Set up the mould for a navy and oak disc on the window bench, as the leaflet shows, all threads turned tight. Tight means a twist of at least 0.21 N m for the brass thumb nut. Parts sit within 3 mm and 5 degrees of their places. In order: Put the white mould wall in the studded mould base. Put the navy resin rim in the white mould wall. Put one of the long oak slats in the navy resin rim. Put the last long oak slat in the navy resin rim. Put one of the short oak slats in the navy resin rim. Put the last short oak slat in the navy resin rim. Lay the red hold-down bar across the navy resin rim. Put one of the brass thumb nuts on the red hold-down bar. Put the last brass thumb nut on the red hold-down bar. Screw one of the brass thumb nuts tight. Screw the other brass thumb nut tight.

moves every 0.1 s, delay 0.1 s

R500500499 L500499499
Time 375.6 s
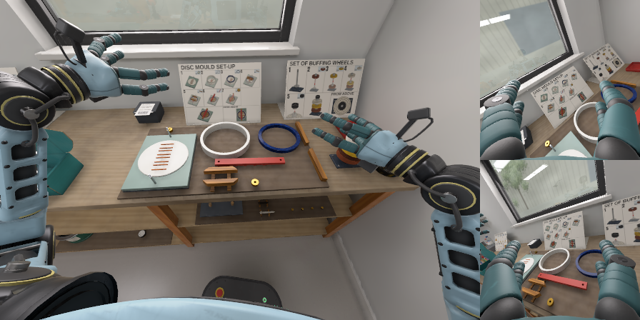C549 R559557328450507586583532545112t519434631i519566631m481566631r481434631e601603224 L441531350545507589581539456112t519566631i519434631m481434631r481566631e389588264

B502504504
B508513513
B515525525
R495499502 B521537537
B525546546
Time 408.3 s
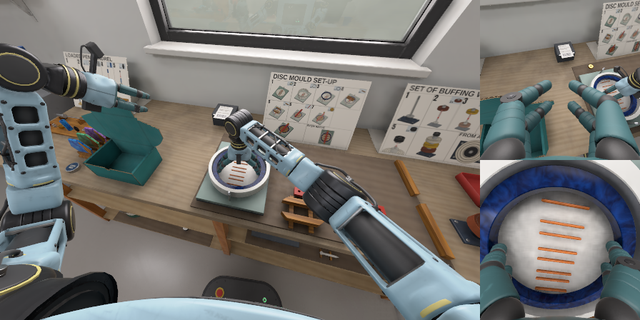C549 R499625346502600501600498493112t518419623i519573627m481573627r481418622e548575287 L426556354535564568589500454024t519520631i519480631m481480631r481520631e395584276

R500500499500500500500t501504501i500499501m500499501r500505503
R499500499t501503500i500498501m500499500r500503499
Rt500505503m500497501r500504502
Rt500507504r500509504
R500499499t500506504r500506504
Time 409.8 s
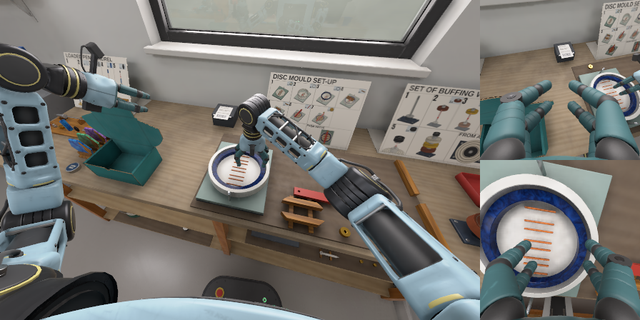C549 R510611345502600507600498492077t518451632i519545633m481545633r481455632e561574288 L426556354535564568589500454024t519520631i519480631m481480631r481520631e394584276

Rt500511499i500489499m500490499r500510499
Rt500512500m500489500r500512500
Rt500512500i500488500m500488500r500512500
Rt500512500i500488500m500488500r500512500
Rt500512500i500495500m500495500r500505500
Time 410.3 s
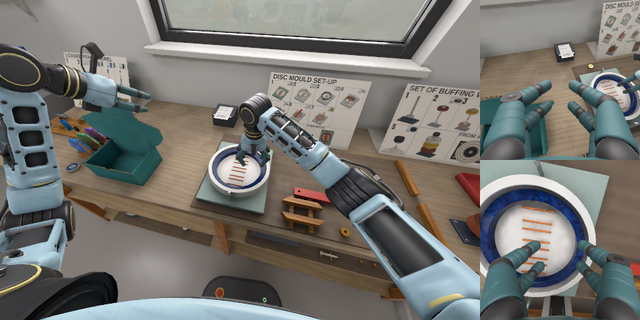C549 R511611345503600506600497492050t519466631i519532631m481532631r481469631e561574288 L426556354535564568589500454024t519520631i519480631m481480631r481520631e394584276

Rt500505500i500495500m500495500r500505500
Rt500504500i500497500m500496500r500503500
Rt500509497i500484495m500483495r500516495
Rt500501500i500499500m500498500r500501500
R507492498501500500500t500508498i500489497m500488497r500512497
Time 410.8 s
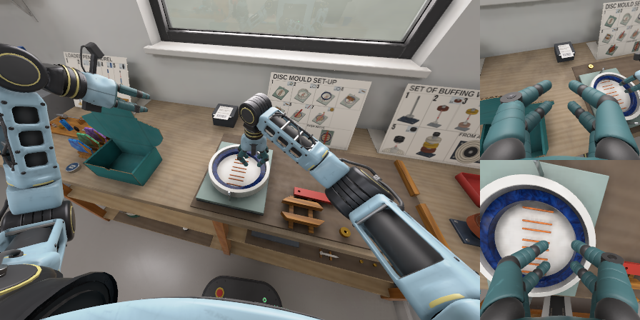C549 R511611345503600506600497492028t519478631i519522631m481522631r481478631e561574288 L426556354535564568589500454024t519520631i519480631m481480631r481520631e394584276

R517480498503500500500t500497502i500505502m500506502r500494502
R536477498505501500500
R556483497507502499500i500506502
R571493497509502499500t500498500
R579501496510502498500e563510475
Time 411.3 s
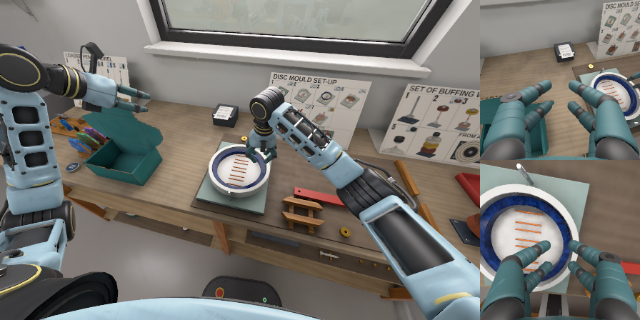C549 R520605345503599511600498491026t519478631i519521631m481521631r481479631e570574287 L426556354535564568589500454024t519520631i519480631m481480631r481520631e395584276

R581504496511502498500e564508469
R581505496510502498500e561505464
R581505496510502498500e557503460
R581505496510503498500
R581506496511503498500
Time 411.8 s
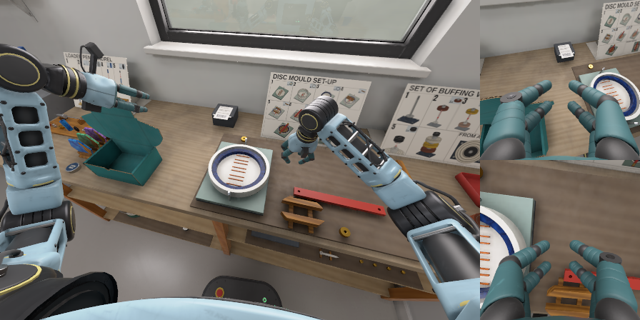C549 R552606345506596526599497488028t519478631i519522631m481522631r481478631e595578274 L426556354535564568589500454024t519520631i519480631m481480631r481520631e394584276

R581506496511503498500
R581505496511502498500
R581505496511502498500e536486452
R581504496511502498500
R580505496511502498500
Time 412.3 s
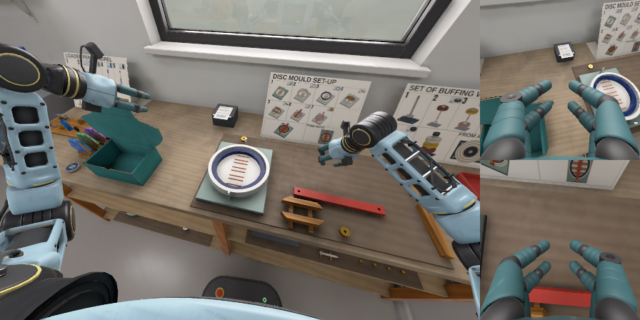C549 R585608344509591540599498484028t519478631i519522631m481522631r481478631e613576255 L426556355535564568589500454024t519520631i519480631m481480631r481520631e394584276

R580505496511503498500
R580505496511503498500
R580504496511503498500
R581504496512502498500
R580504496512502498500
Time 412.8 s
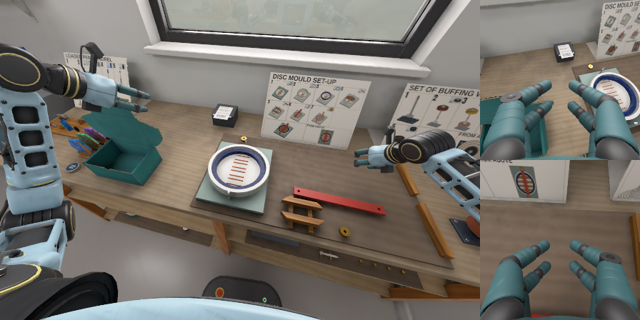C549 R618611343512584553598498481028t519478631i519522631m481522631r481478631e622568238 L426556355535564568589500454024t519520631i519480631m481480631r481520631e394584276

R581505496512502498500
R580505497511503498500
R580506496511503498500
R572505496510503498500e498505507
R561505496509503498500e496508509
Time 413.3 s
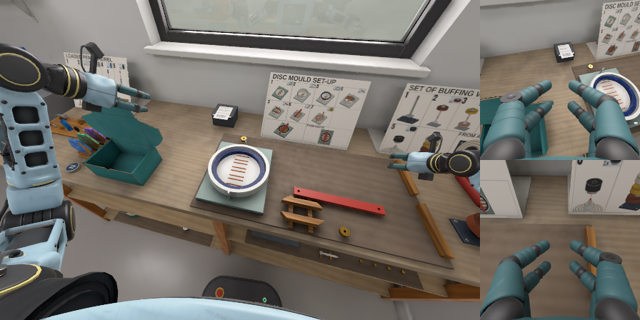C549 R651612343515574565598500478028t519478631i519522631m481522631r481478631e624565233 L426556355535564568589500454024t519520631i519480631m481480631r481520631e394584276

R542503497
R522502498504501499500
hold
R501500500
hold
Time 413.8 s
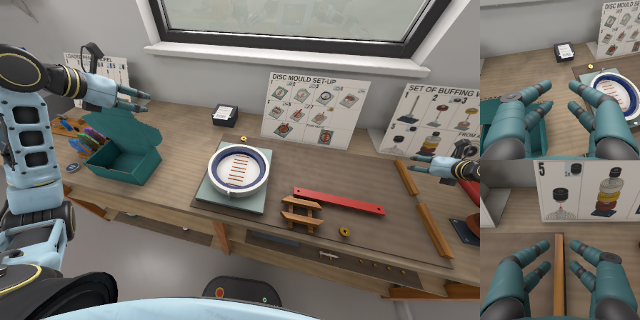C549 R668614342517568571597500476028t519478631i519522631m481522631r481478631e623568235 L426556355535564568589500454024t519520631i519480631m481480631r481520631e394584276

hold
hold
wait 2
R497509498
R495518498
R496524498
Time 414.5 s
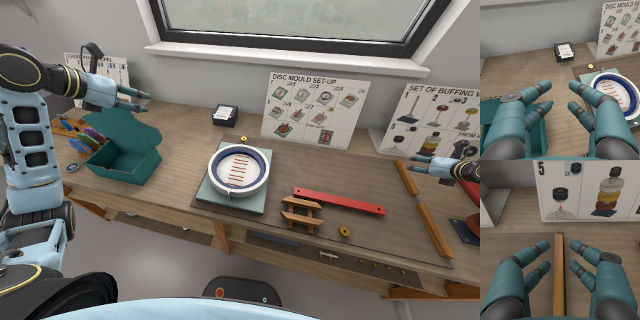C549 R668615342518568571597500476028t519478631i519522631m481522631r481478631e623568235 L426556355535564568589500454024t519520631i519480631m481480631r481520631e394584276

R497523499
R498519499
R499516499
hold
hold
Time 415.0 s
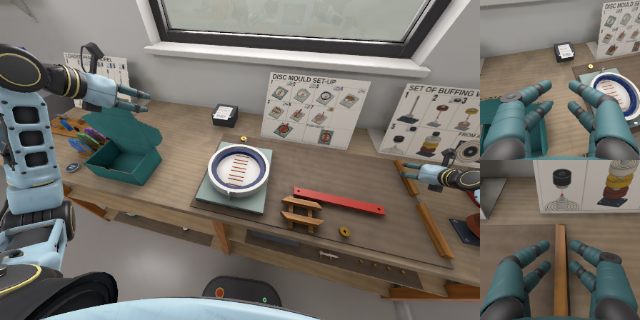C549 R667624342517568571597500476028t519478631i519522631m481522631r481478631e621572236 L426556355535564568589500454024t519520631i519480631m481480631r481520631e394584276

hold
Rt500505500i500495500m500495500r500505500
hold
Ri500495500m500494500r500505500
Rt500505500i500495500m500494500r500505500
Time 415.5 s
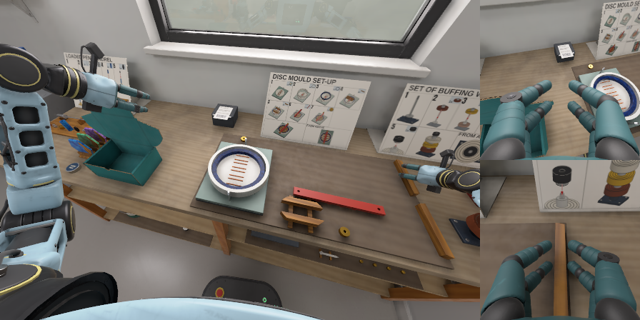C549 R667625342518568571597500476021t519482631i519519631m481519631r481481631e621572237 L426556355535564568589500454024t519520631i519480631m481480631r481520631e394584276

Rt500504500i500495500m500495500r500505500
Rt500504500i500495500m500494500r500505500
Rt500505500i500495500m500500499r500500499
R499500499i500495500m500500499r500500499
Rt500505500i500495500
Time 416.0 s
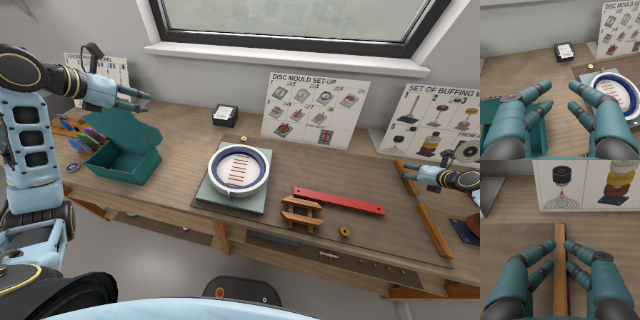C549 R667625342518568571597500476008t519488631i519512631m481516632r481483631e621572237 L426556355535564568589500454024t519520631i519480631m481480631r481520631e394584276

Rt500505500i500495500
Rt500505500i500495500r500499500
Rt500505500i500495500
Rt500504498i500492496m500490497r500509497
Rt500512493i500479488m500477490r500522491
